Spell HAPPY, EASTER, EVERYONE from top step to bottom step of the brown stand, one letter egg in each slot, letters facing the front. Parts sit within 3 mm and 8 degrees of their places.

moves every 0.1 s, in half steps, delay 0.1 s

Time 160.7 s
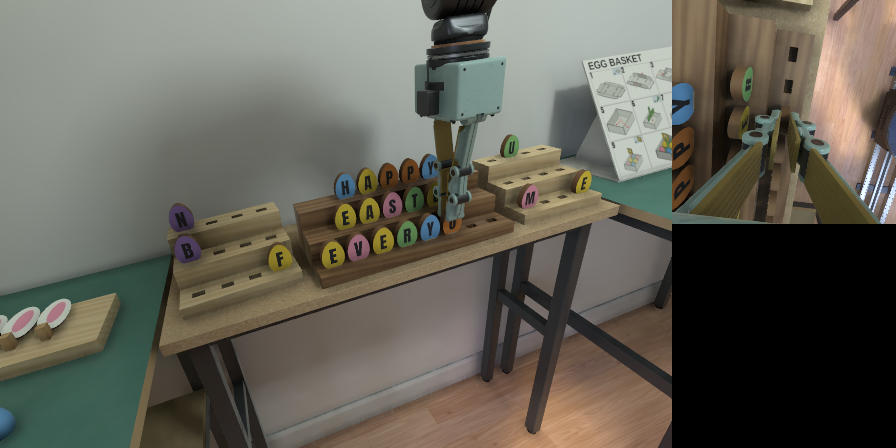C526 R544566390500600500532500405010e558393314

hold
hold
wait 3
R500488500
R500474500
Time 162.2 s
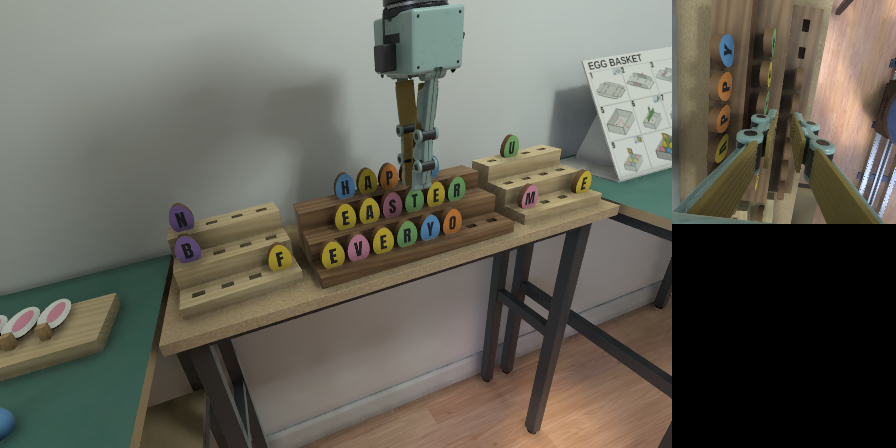C526 R525548390500600500532500405020e548385305

R386474495499498502500
R385476497
R387478498499498502500
R385480497
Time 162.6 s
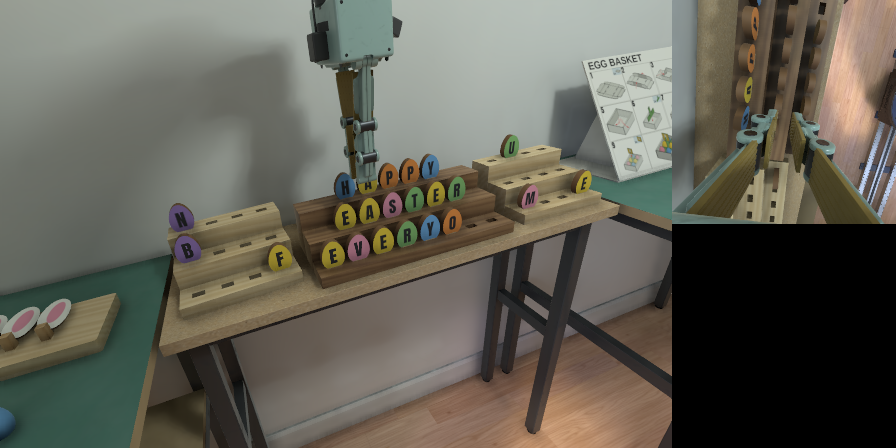C526 R502542389501600500533500406020e535386302

R385482497501498503500
R384484496501498503500
R384486496501498503500
R385488497501498503500
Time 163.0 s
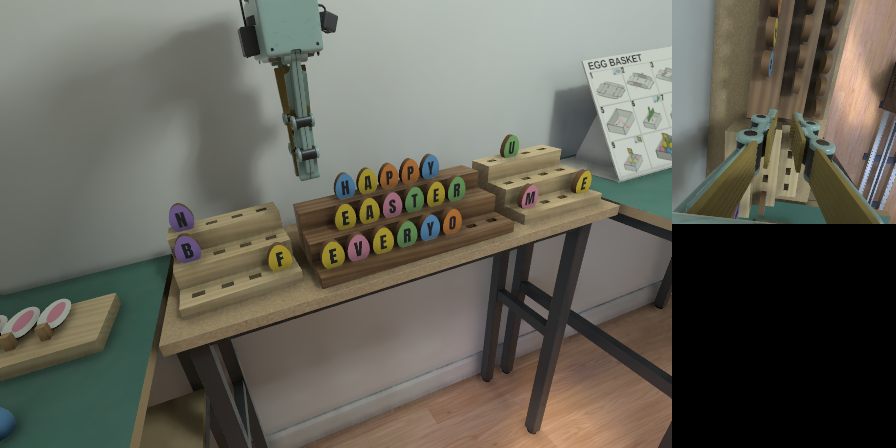C526 R478538388501600500534499406020e523390300

R385490497501498503500
R383492498501498503500
R383494498501498503500
R385498497501498503500
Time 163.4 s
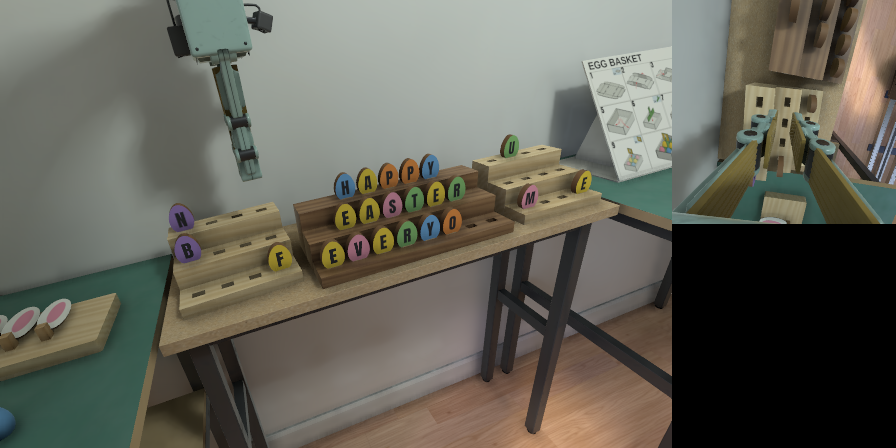C526 R454535387501600499535499406020e509397299

R390502497
R397508497502498504500
R418514498
R437518500502498504500
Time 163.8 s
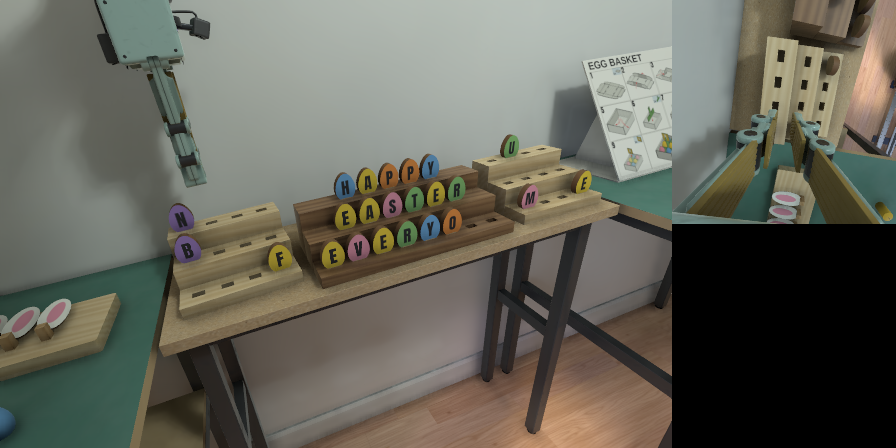C526 R431535386502600499536499407020e496409299

R464520502
R481518500
R496510500
hold
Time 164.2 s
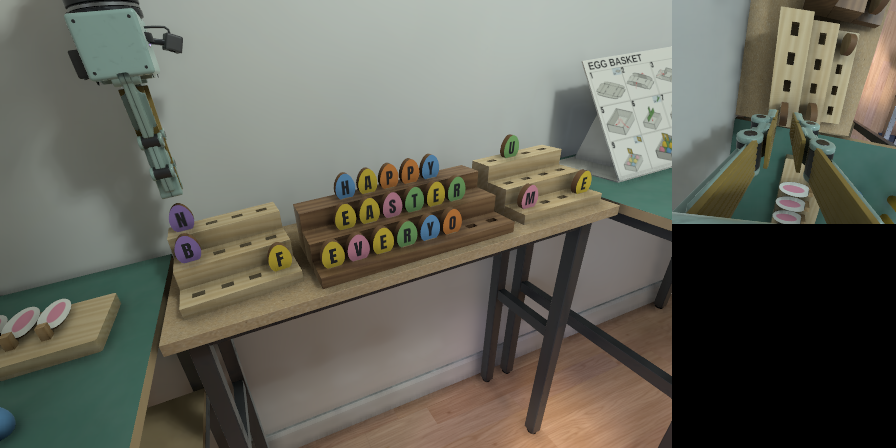C526 R422539386501600500537500407020e491415299

hold
hold
hold
R500510500
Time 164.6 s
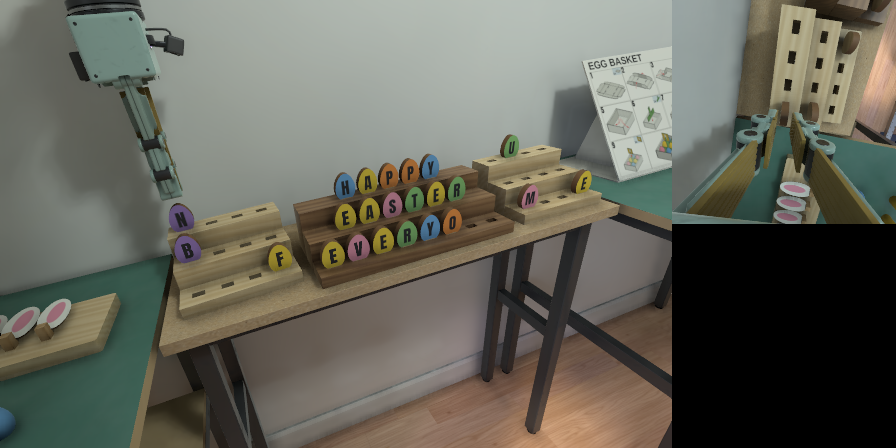C526 R422539386500600500537500407020e491414299

R500520500
R500534500
R499540502
R499536502
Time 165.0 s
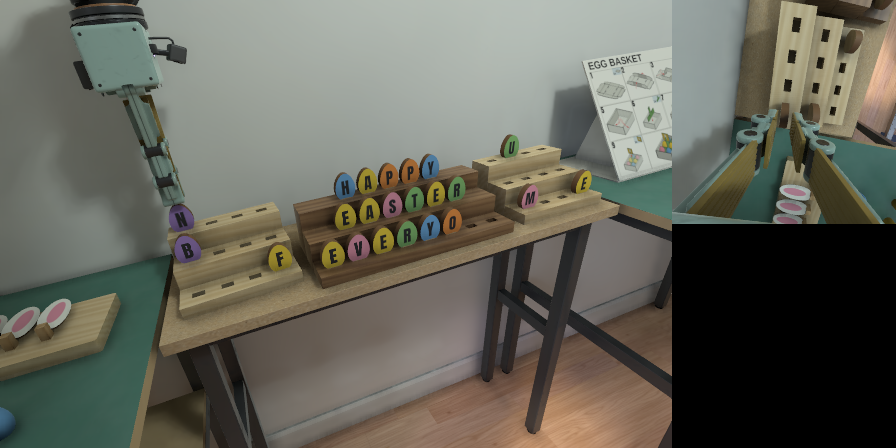C526 R422543386500600500537500407020e491416300

R500526500
hold
hold
R500500500
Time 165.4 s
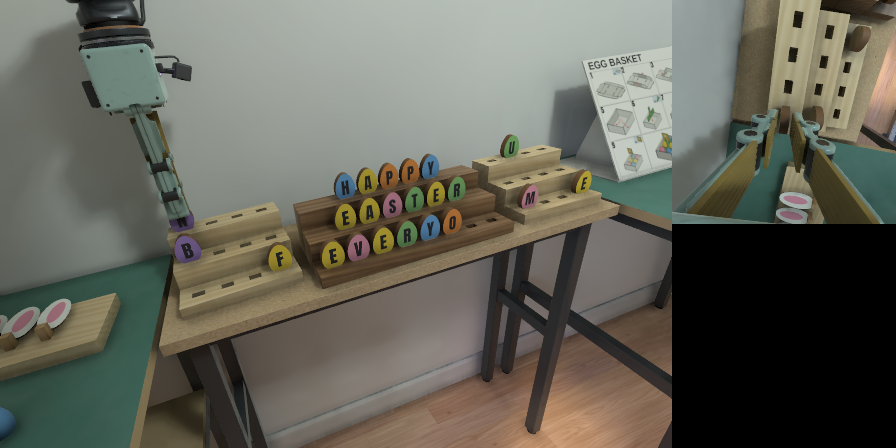C526 R422548386500600500537500407020e490418301

R500500500500500500480
R500502500
hold
hold
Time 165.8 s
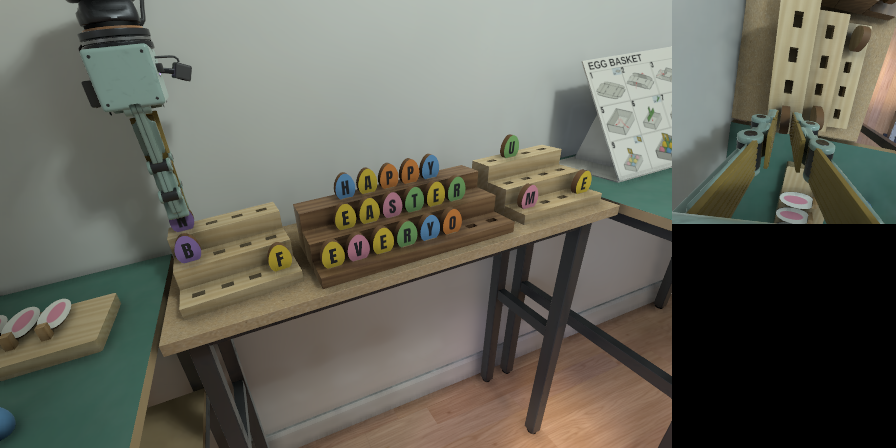C526 R422548386500600500537500407015e490418301

hold
hold
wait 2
R500490500
R500476500
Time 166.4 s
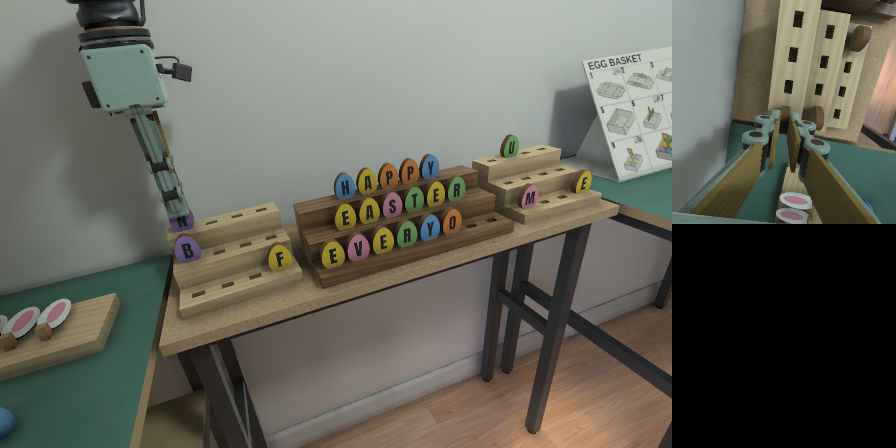C526 R422548386500600500537500407010e490418301

R504456500
R513444501
R541446501498500499500
R568456503
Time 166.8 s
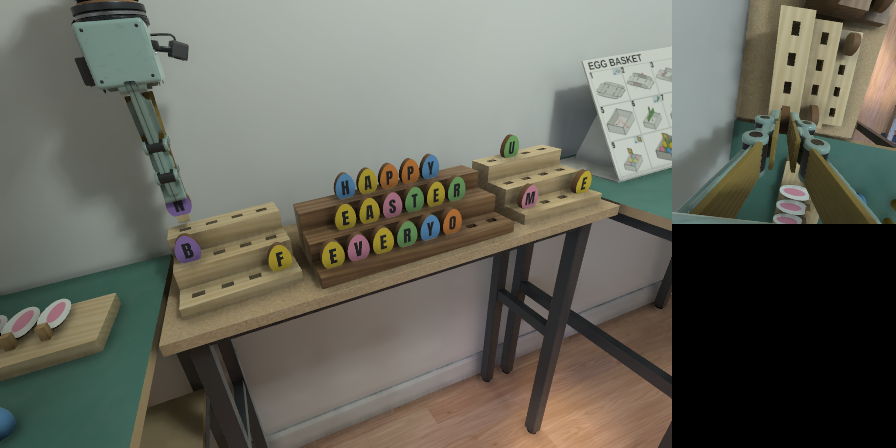C526 R424539386500600501537501407010e492414299

R595470505
R608476506497502501500
R614482508498502499500
R614488508
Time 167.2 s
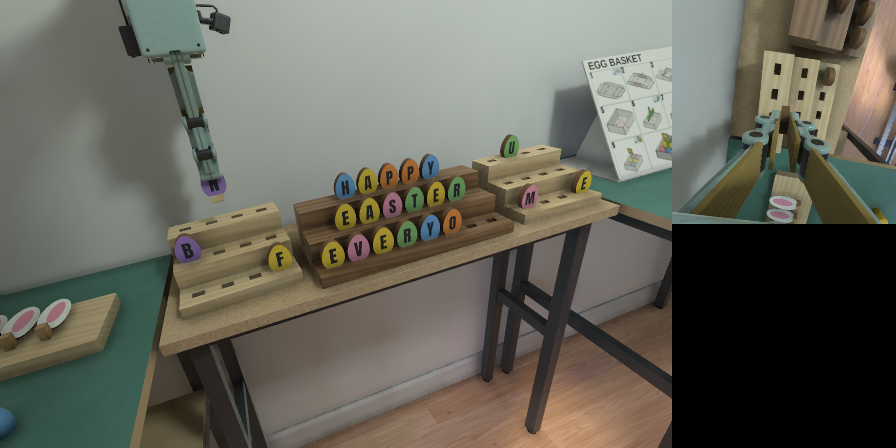C526 R444533388499600501536501407010e503402298

R613492507498502496500
R615496506
R615498506499502497500
R615500506499502497500
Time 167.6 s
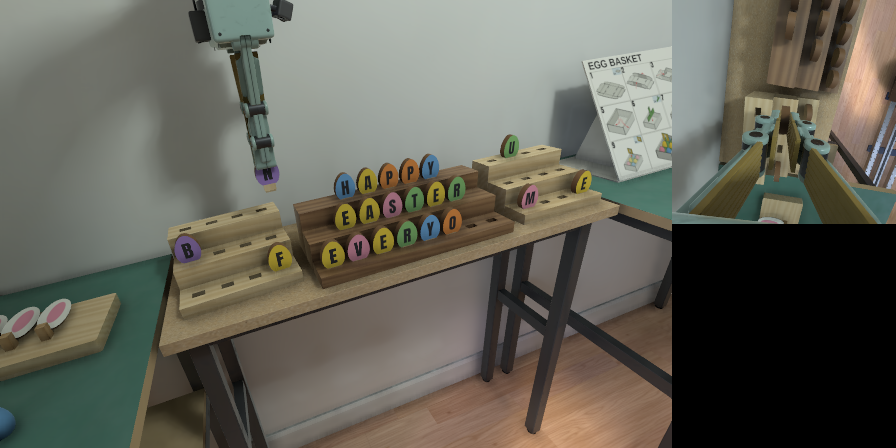C526 R467532389499600500536501407010e517392298

R614502508499502497500
R614506508
R614508508499502497500
R615508506
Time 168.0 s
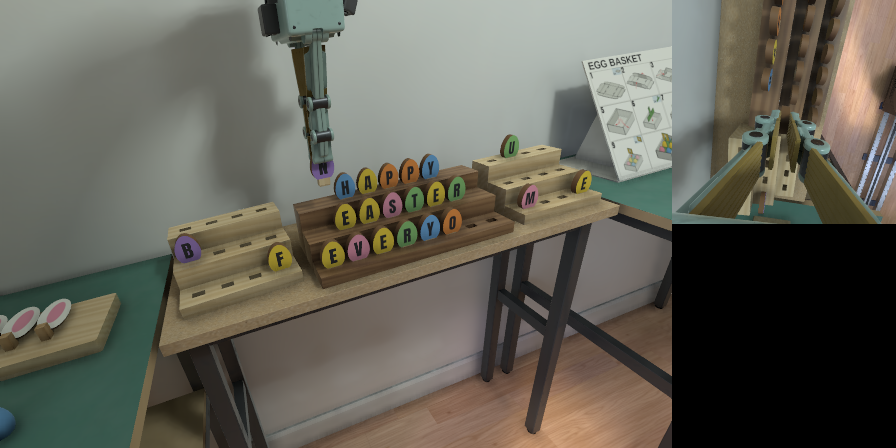C526 R491533391499600500535501406010e530385299

R614512508499502497500
R613516507
R613518507499502497500
R613520507
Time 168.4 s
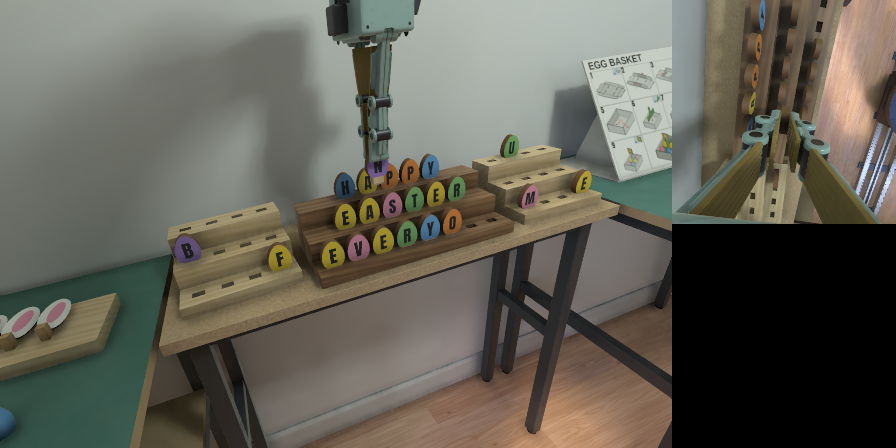C526 R514536392498600500533501406010e543382301

R613526507500502496500
R611530505
R606538505499502497500
R601546507
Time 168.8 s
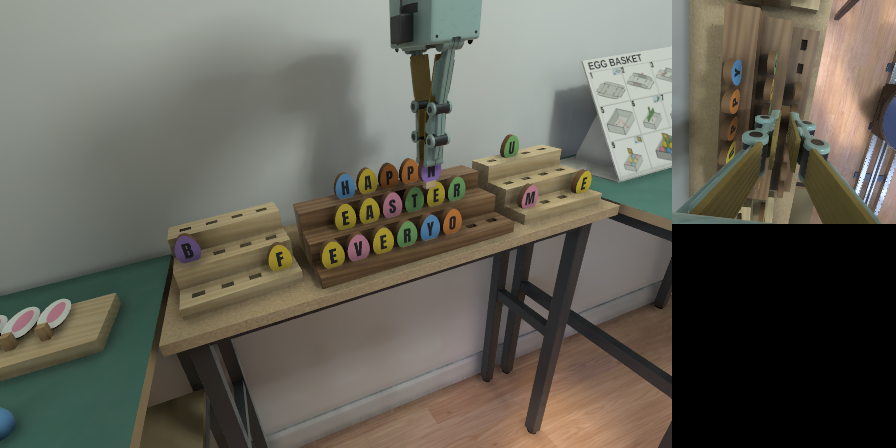C526 R537541393499600500532500405010e555382303

R587558506
R570566504502502497500
R541564501502502497500
R516558500
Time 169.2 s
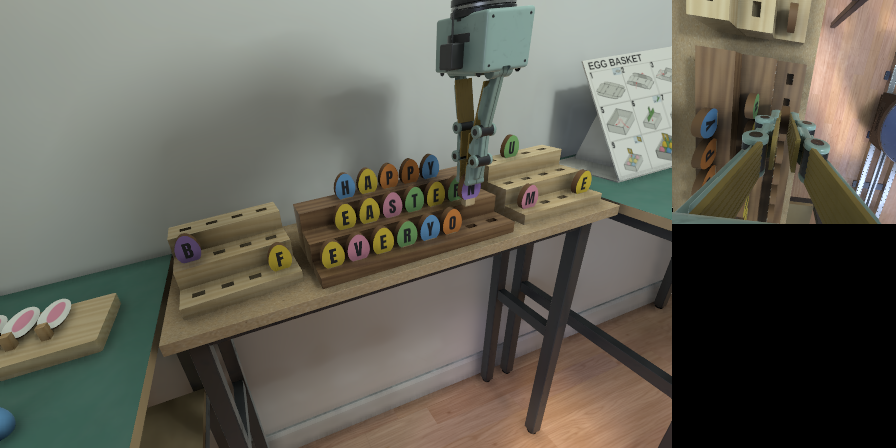C526 R554553394499600500531500405010e565386309

R503542499
R498528499
hold
hold
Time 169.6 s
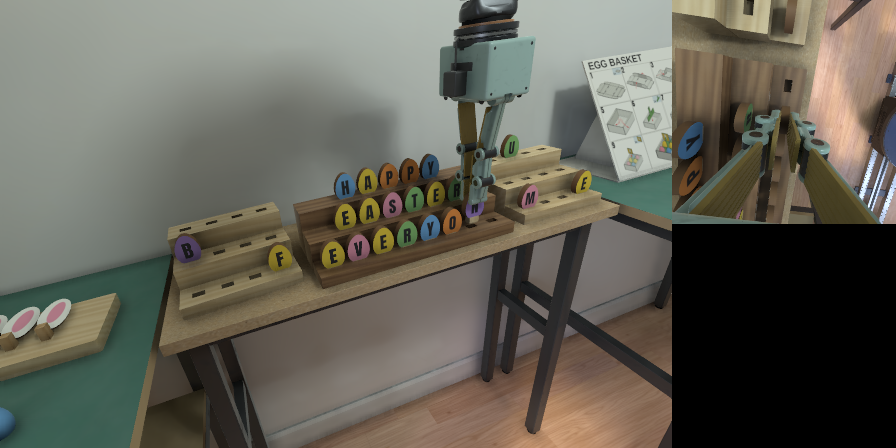C526 R555561394500600500531500405010e565391313

hold
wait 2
R500504500
R499508502
R501510503
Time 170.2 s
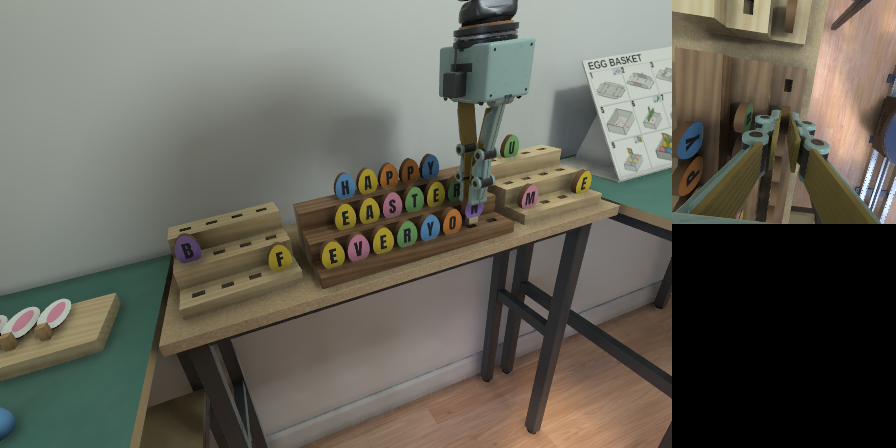C526 R555561394500600500531500405010e565391313

R500510500
R500512500
R500514500
R500512500
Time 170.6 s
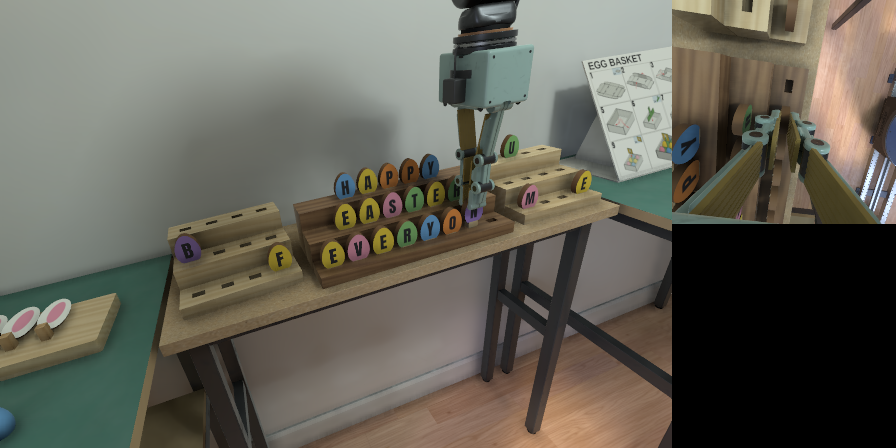C526 R555564394500600500531500405010e565392315

R500512500
R500508500
R500506500500500500510
R499504502
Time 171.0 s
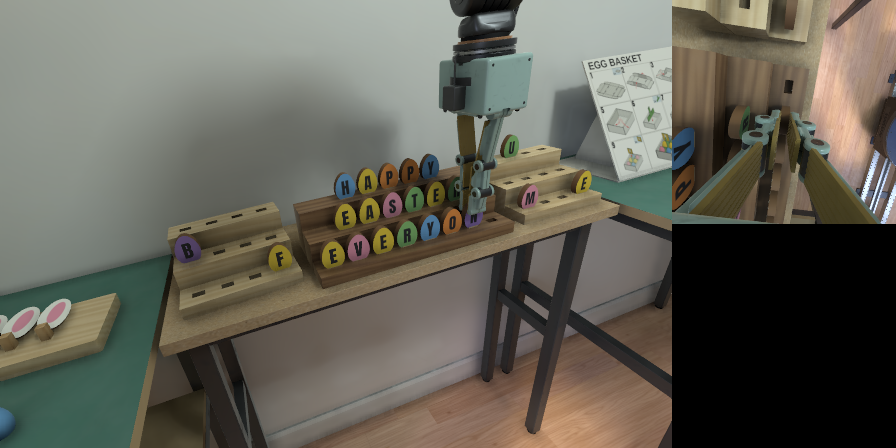C526 R555566394500600500531500405010e565394316

hold
hold
hold
hold
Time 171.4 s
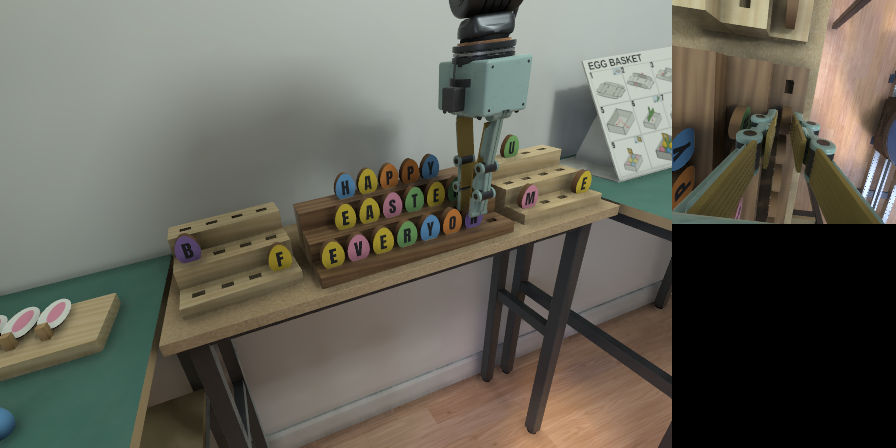C526 R555567394500600500531500405021e564394316

hold
hold
hold
R500488500
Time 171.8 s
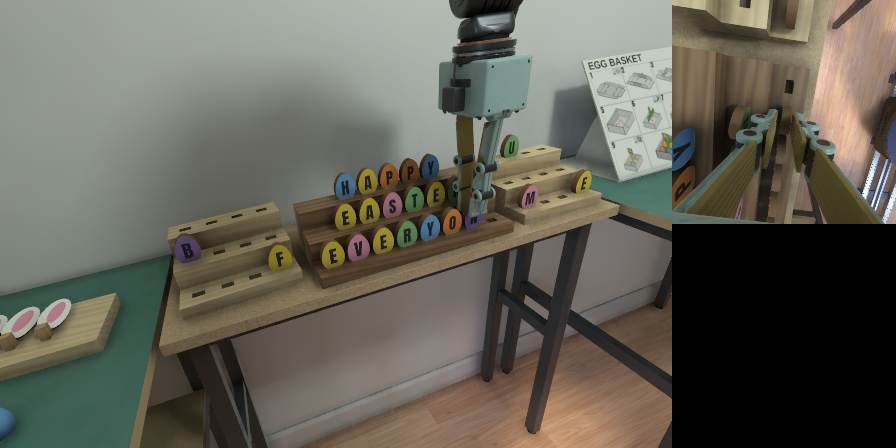C526 R555567395500600500531500405021e564394316

R502476501
R504458500
R511448504
R535448512
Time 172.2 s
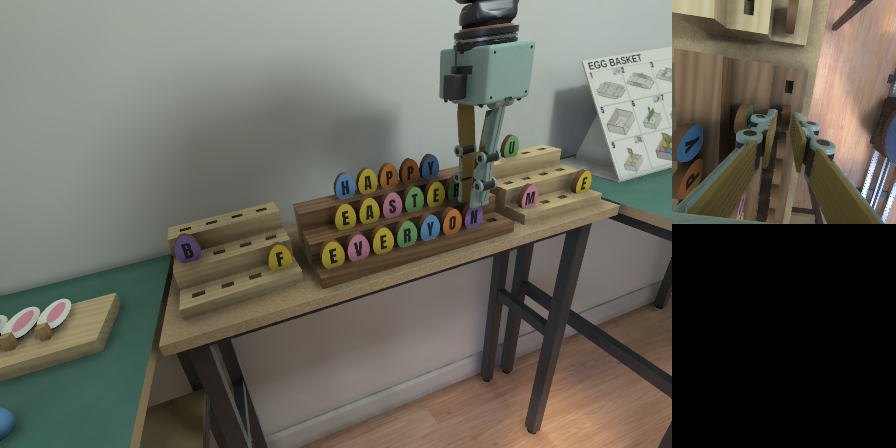C526 R555561395500600500531500405021e565392314

R563454523
R587464531
R598470535
R604476536
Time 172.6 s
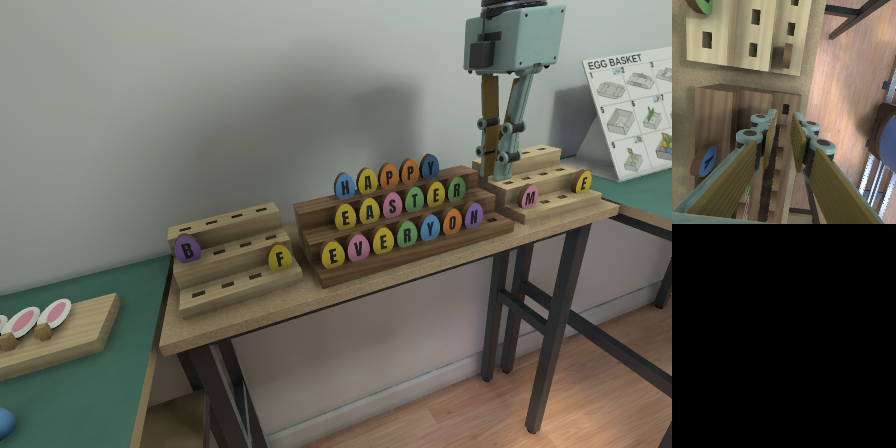C526 R569551400500600500531500405021e572388312

R606480537
R605484539
R605486539
R606490537
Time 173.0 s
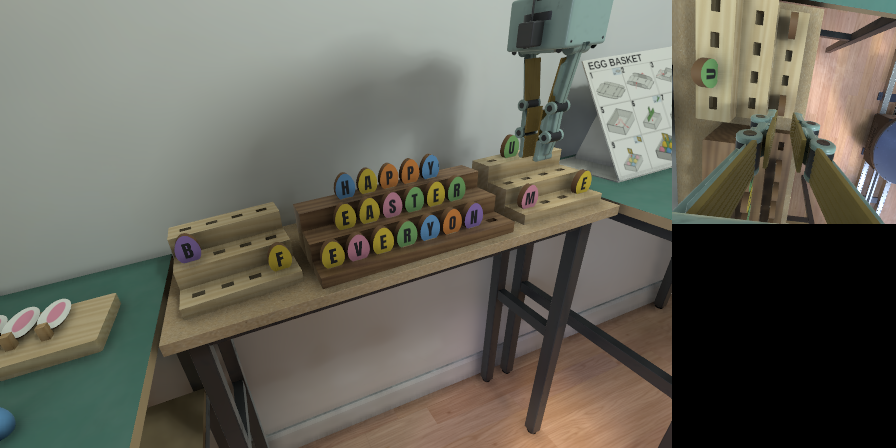C526 R590547408499600500531500405021e585390314

R606494537
R600502536
R589506534
R572512527
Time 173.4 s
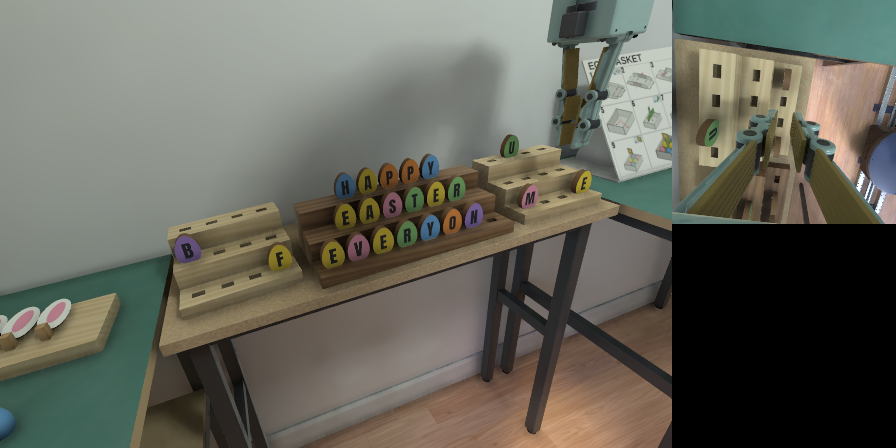C526 R611546415499600499531500405021e597396317

R555516521
R532518512
R515516506
R503508502
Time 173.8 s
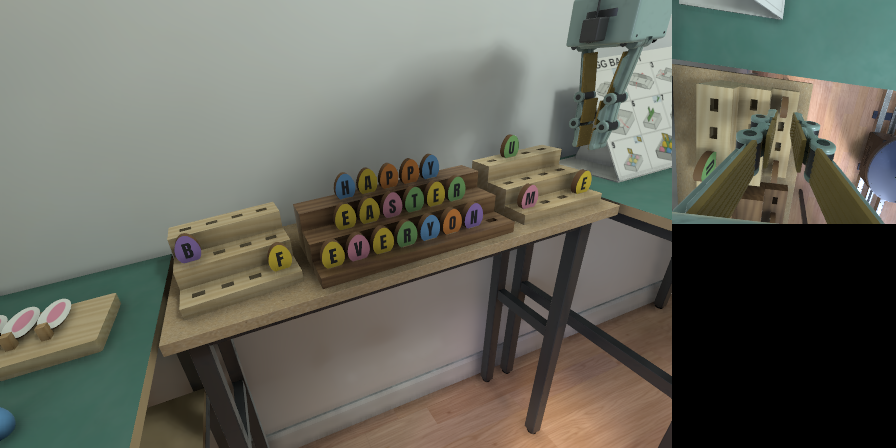C526 R621550419499600499531500405021e604402321

hold
hold
R500500500
R500502500
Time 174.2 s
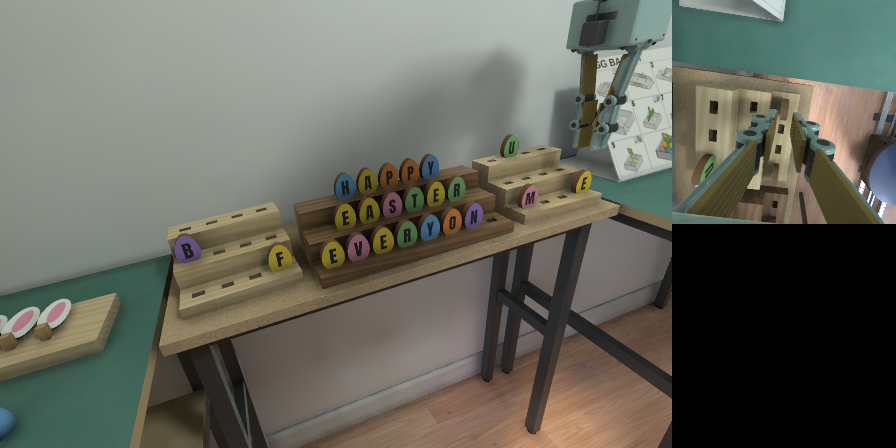C526 R622550419500600500531500405021e604403321

R500510500
R500520500
R500540500
R500554500
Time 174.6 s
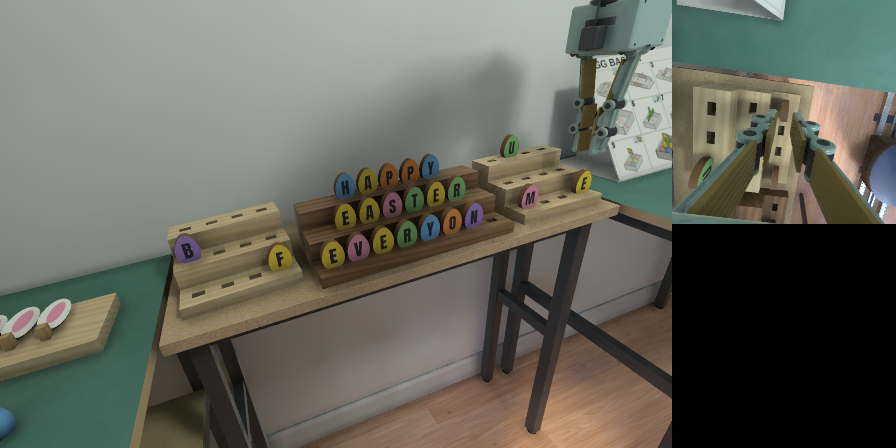C526 R622553419500600500531500405021e604404321

R500560500
R500554500
R500538500
R500524500
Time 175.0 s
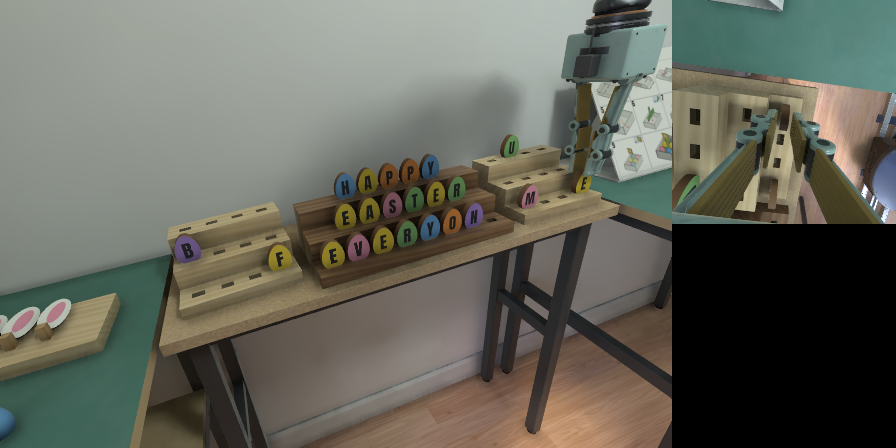C526 R622564419500600500531500405021e605410325

R500508500
hold
hold
R500498500500500500479
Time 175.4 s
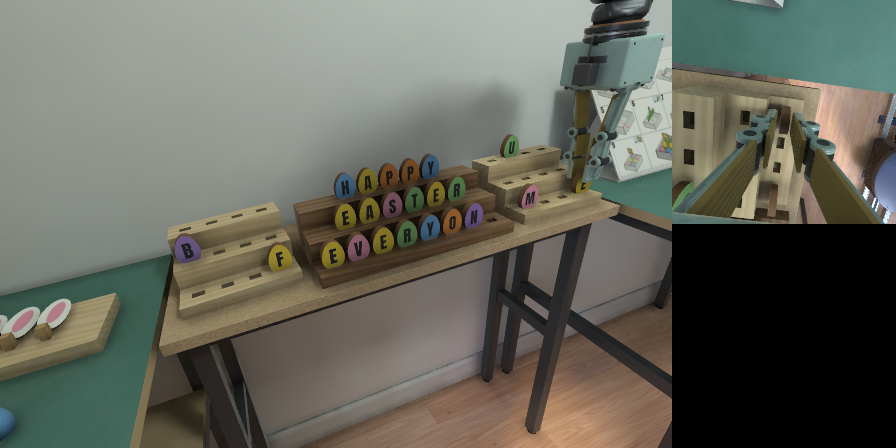C526 R622567419500600500531500405021e605411326

R500500500
hold
hold
hold
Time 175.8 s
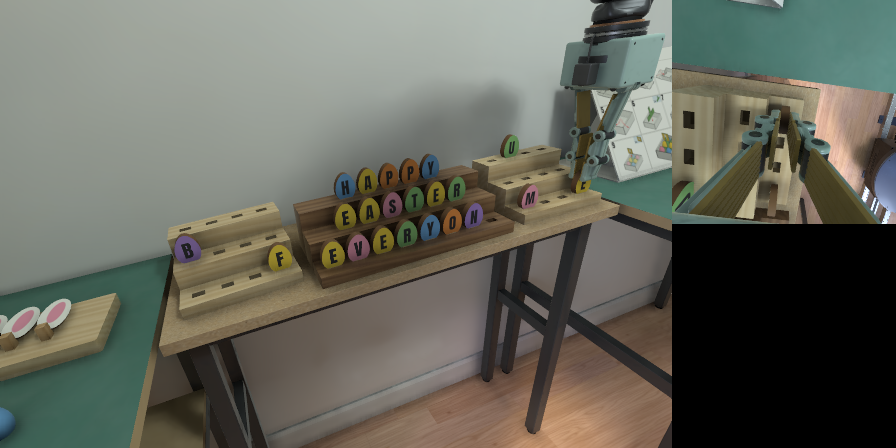C526 R622566419500600500531500405011e605411326

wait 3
R500488500
R498474499
R497448498
R489432496
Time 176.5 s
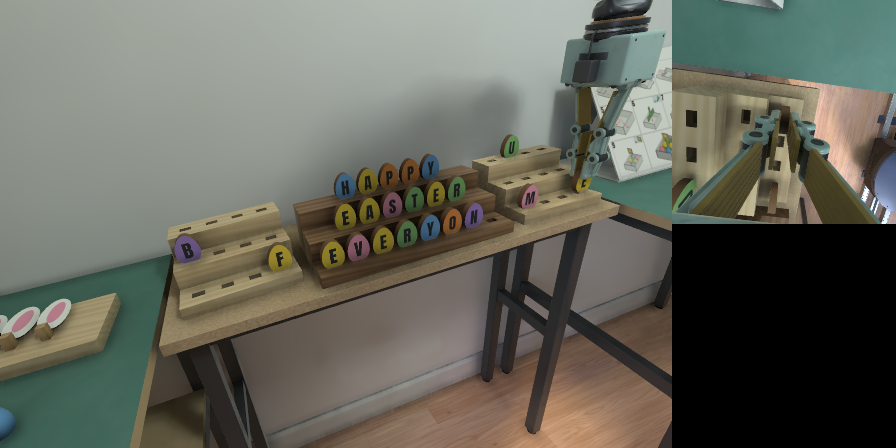C526 R622564419500600500531500405010e605410325

R463428485
R435438475
R410456467
R397468462
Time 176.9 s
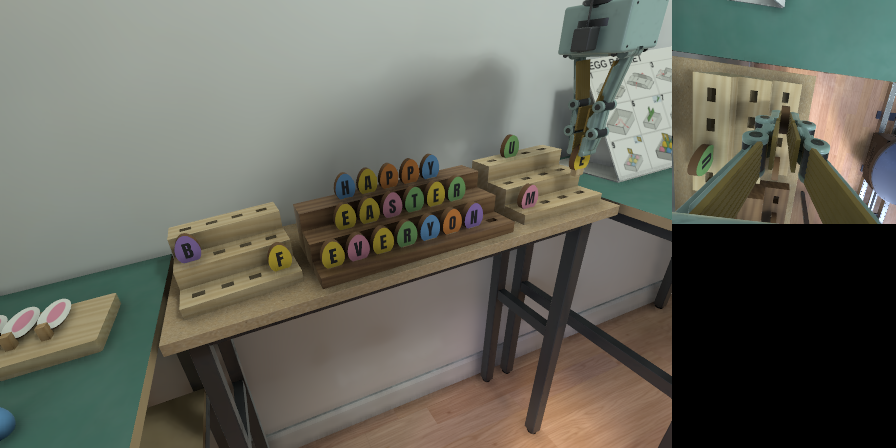C526 R615551416500600501531501405010e600399319

R389484460
R390496458
R389510460
R391520461
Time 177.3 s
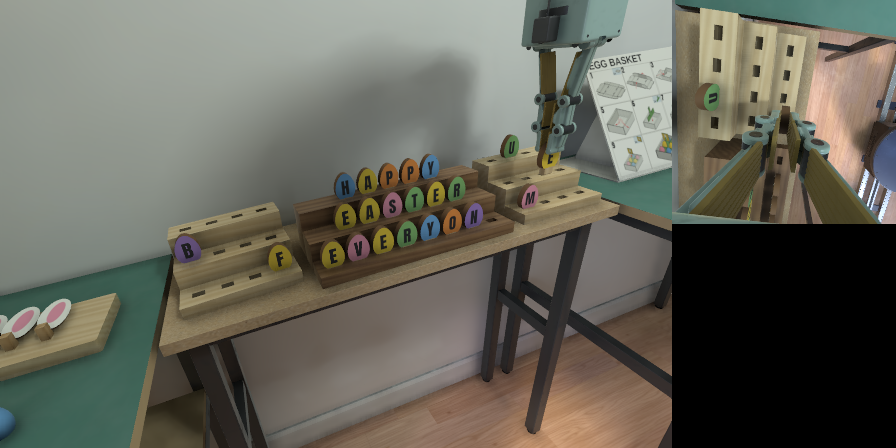C526 R593546408501600501531501405010e587390313

R399532463
R411542466
R434550474
R456550483
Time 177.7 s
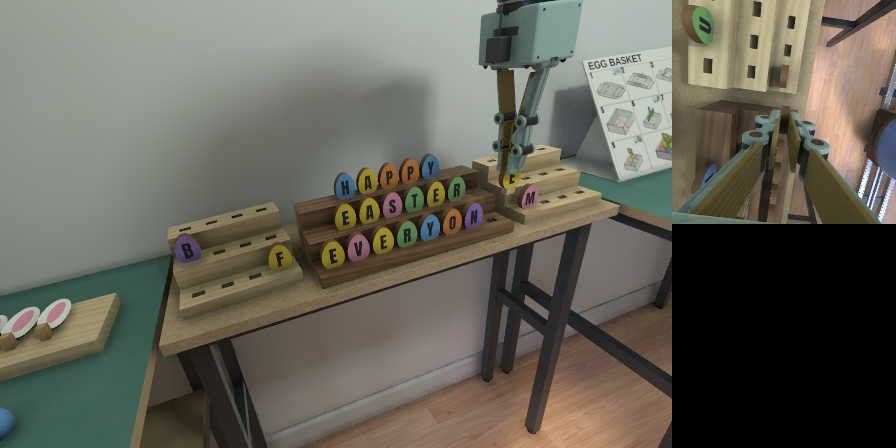C526 R572552400501600500531500405010e575389312

R481540493
R492526498
R498512499
hold
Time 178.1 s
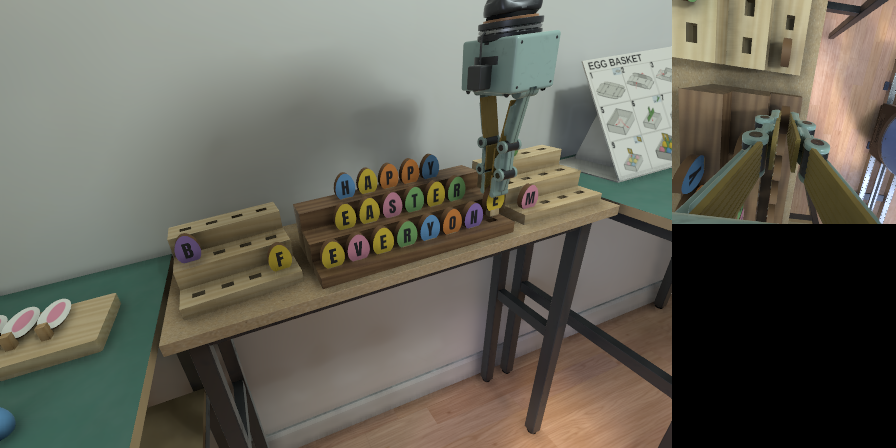C526 R566561398500600500531500405010e571392315

hold
hold
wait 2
R502504501
R502508501
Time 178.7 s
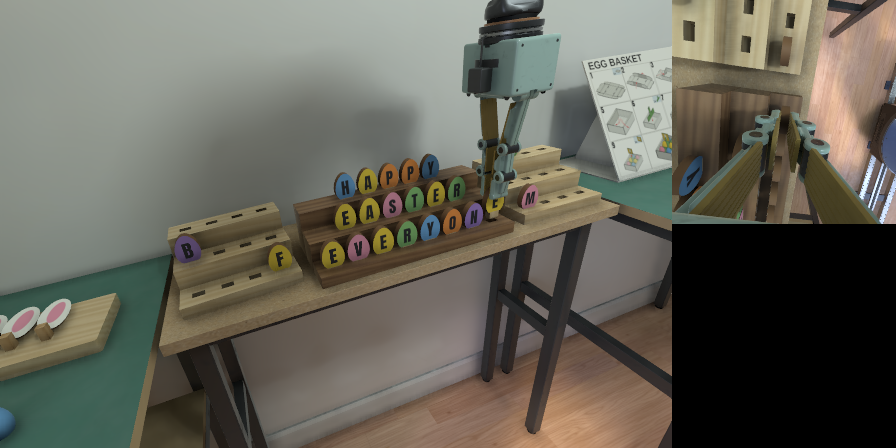C526 R566561398500600500531500405010e572393315

R500512500
R500512500
R500512500
R500512500
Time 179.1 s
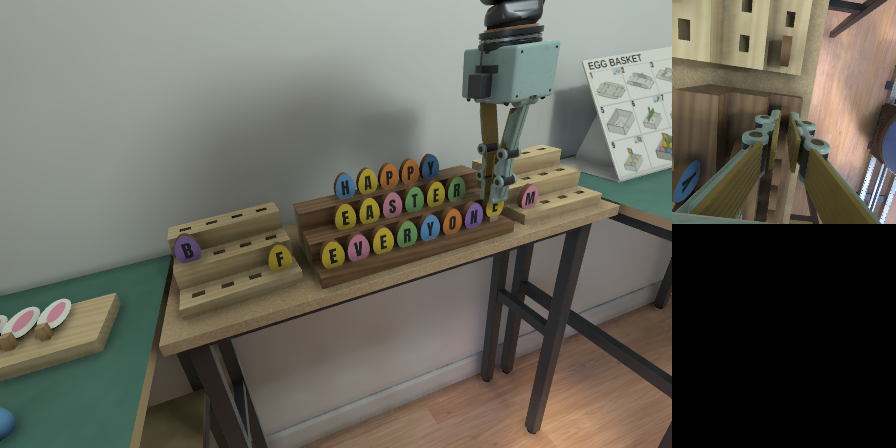C526 R566564398500600500531500405010e572394316

R500510500
R500510500
R500508500
R500506500500500500510
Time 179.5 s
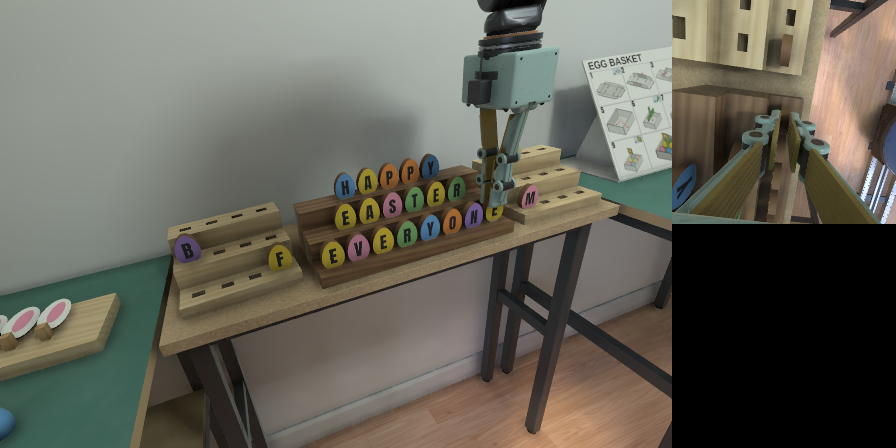C526 R566566398500600500531500405010e572395317

hold
R500502500
hold
hold
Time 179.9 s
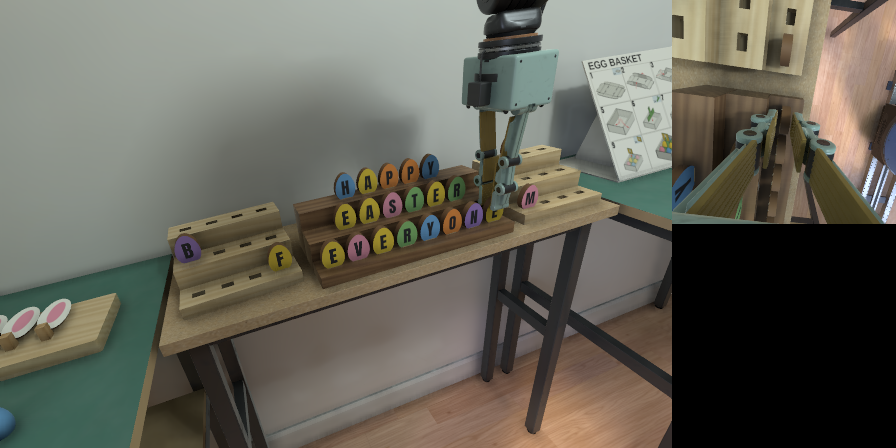C526 R566566398500600500531500405021e572396318

hold
R500496500
R500488500
R500478500
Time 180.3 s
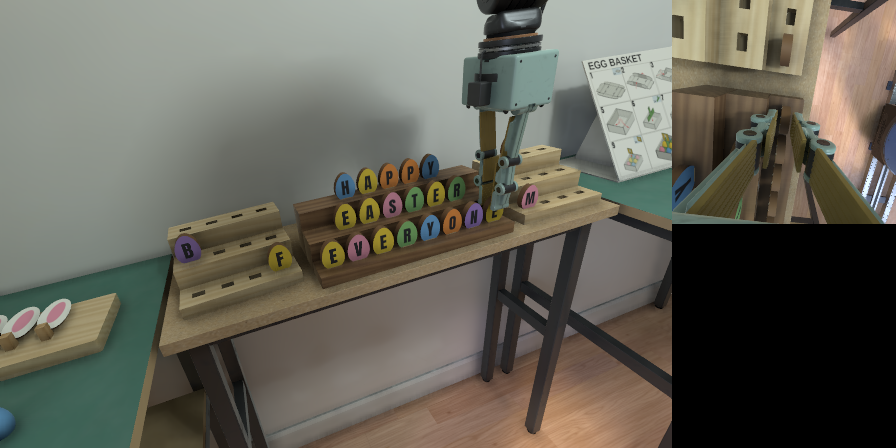C526 R566566398500600500531500405021e572396318

R500468500
R500456500
R498442499500498500500
R497434493500492500500
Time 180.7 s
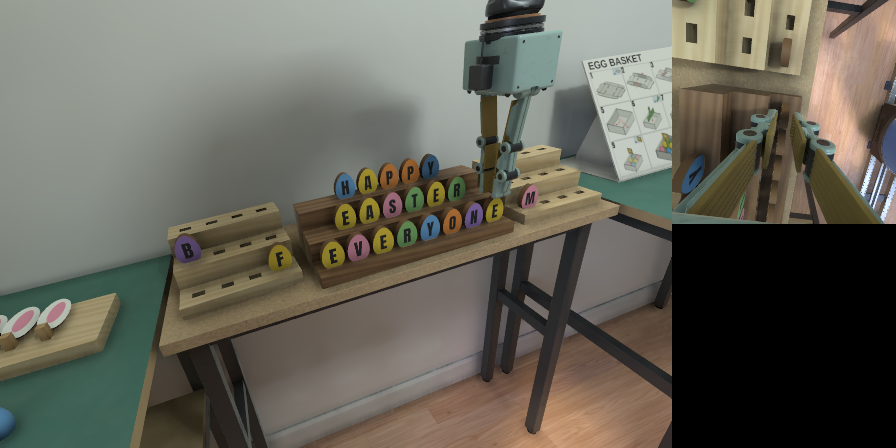C526 R566559398500600500531500405021e572392315

R494430487500484500500
R489430479503474499500
R486434473503464499540
R482438464503460499540
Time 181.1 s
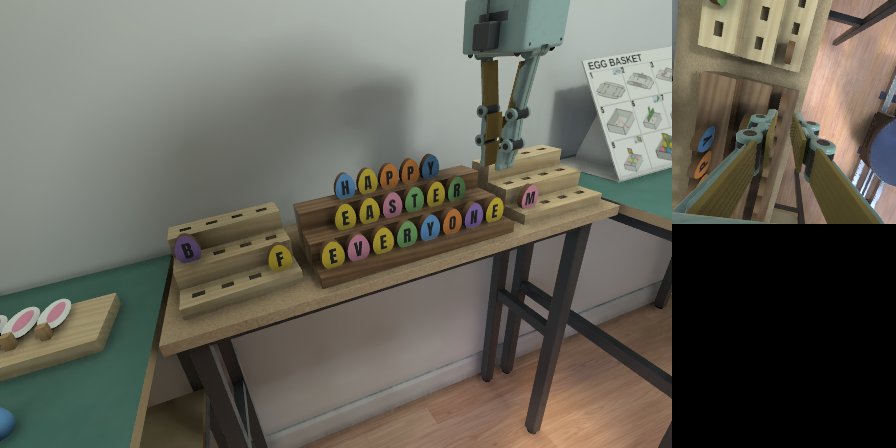C526 R565544395500600502544502410021e571382307

R481442458503460499540
R478448452503462499540
R475454448501462498540
R473462444501460498540
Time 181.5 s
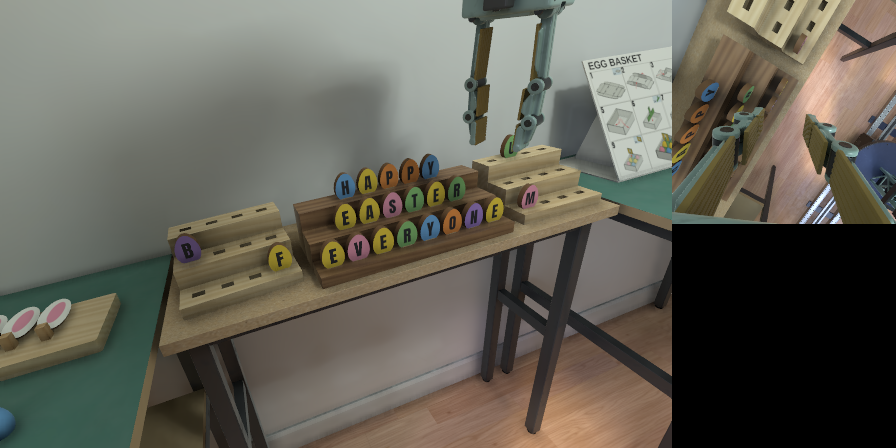C526 R560533386500600506568505427061e570371295

R470466440501460498540
R471470439501460498540
R470474438501460498540
R468478437501462498540
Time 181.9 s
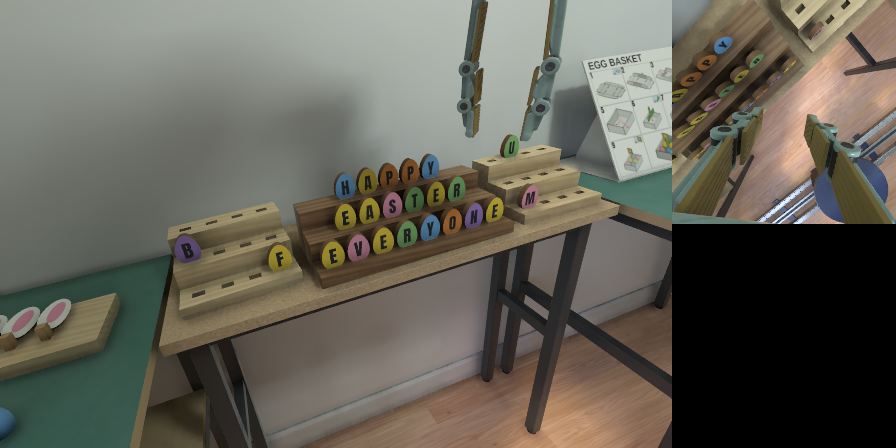C526 R555527375499600508584505446061e567362283

R469482435501462498540
R468484437501460498540
R468486437501460498540
R470488440501462498540
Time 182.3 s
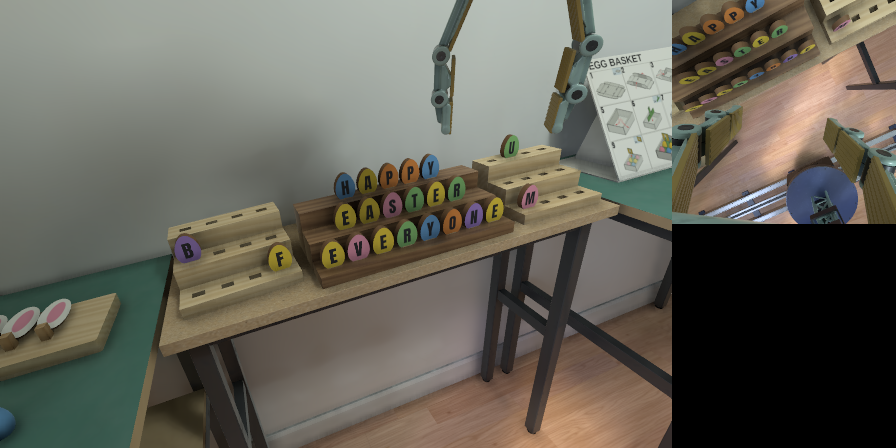C526 R548522360498599511597504476122e565354271

R473492447502462497540
R478494454502462497532
R480496463502462497500
R484498467501462498500
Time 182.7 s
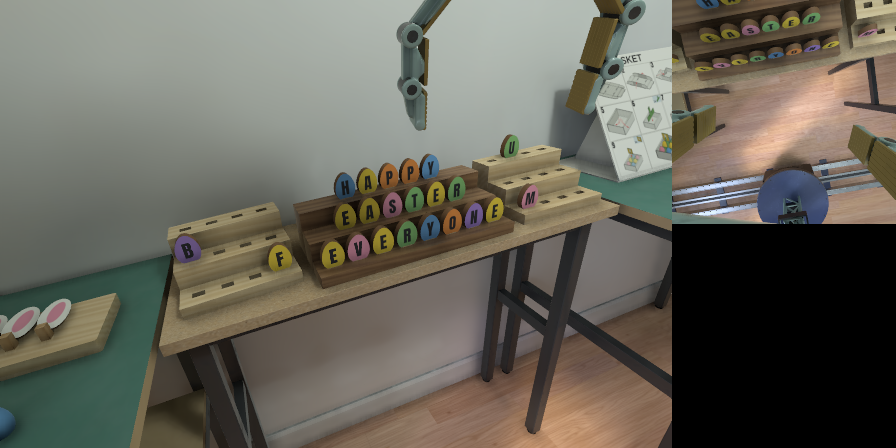C526 R543521350498599514600502504176e563349262

R488498477502462497500
R493498484501468498500
R494498490501478498500
R498500496500488500500
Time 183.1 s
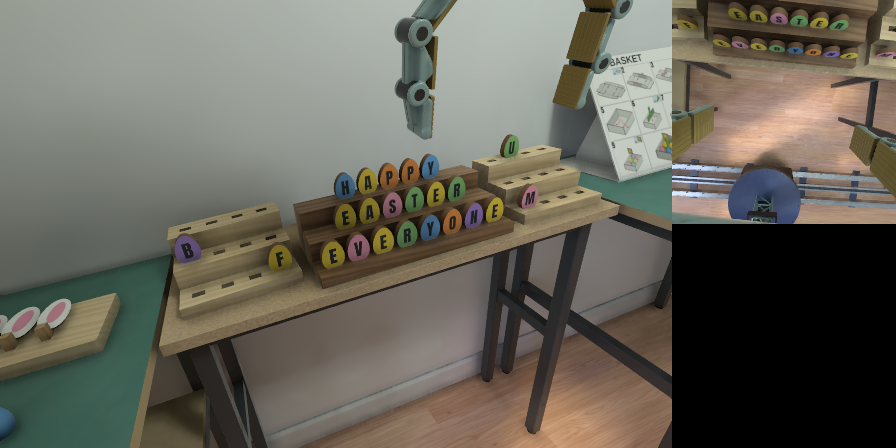C526 R540520345496599515596499528176e562347258

hold
hold
hold
hold
